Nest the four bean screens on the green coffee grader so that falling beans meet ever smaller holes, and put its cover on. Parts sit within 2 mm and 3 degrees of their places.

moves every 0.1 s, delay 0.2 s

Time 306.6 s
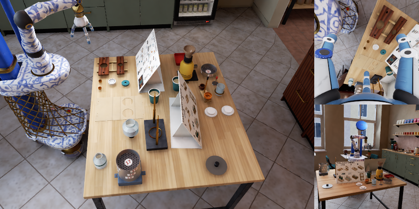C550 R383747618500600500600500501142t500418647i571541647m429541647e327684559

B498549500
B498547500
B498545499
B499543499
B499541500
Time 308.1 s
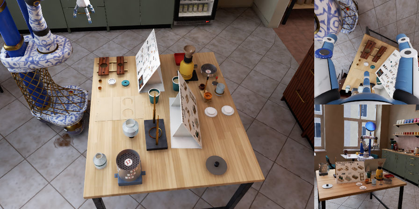C550 R375747675500600500600500501142t500418647i571541647m429541647e319684616

B500509500
B499505500
B500502500
B500503497
B500506490
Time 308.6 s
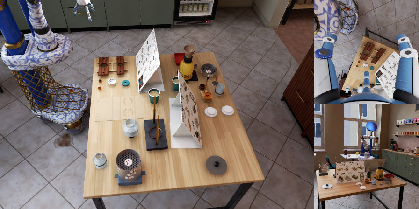C550 R374747679500600500600500501142t500418647i571541647m429541647e318684620

B500511483
B500515476
B501520470
B501524463
B501528457
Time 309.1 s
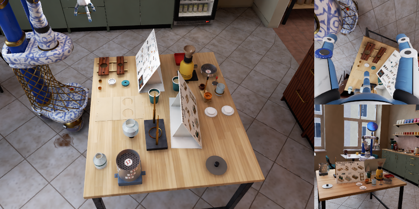C550 R376747679500600500600500494142t500418647i571541647m429541647e315684624

B501531451
B502535445
B502539439
B502542435
B503544430
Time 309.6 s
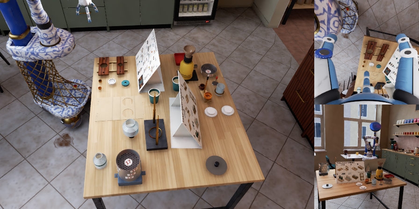C550 R379747678500600500597500476142t500418647i571541647m429541647e309684635

B504547426
B504550423
B503552420
B504553417
B504554415
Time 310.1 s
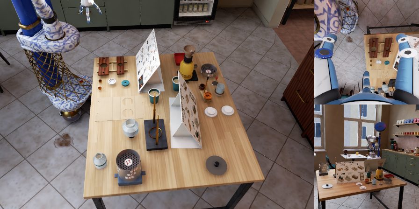C550 R383747676500600500587500450142t500418647i571541647m429541647e305684654

B504555414
B504556413
B505557412
B505556412
B505555413
